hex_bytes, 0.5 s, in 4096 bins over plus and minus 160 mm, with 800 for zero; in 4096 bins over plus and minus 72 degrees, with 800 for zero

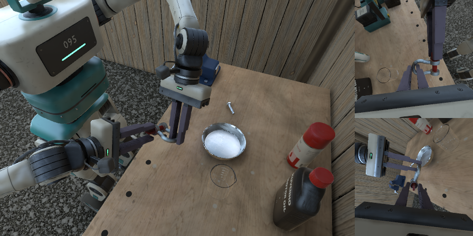R -88 479 358, 61 47 64, -14 86 -49, 28. L -8 489 345, -16 90 -41, -80 13 59, 16. Camera 641, -1 76 65, 100 1 0

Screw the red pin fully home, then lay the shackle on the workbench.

7FB7FF7FD8028017D9FFD800800800800800800FF2
